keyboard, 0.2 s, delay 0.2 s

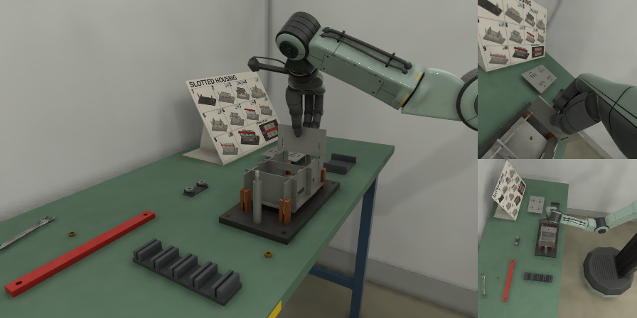R 148 216 835, 2 100 7, 39 -7 92, 0, tips 20 48 148, 26 66 150, 5 63 149, -16 59 145. Base. Camera 390, -1 33 94, 100 2 0

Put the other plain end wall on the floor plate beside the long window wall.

> f19
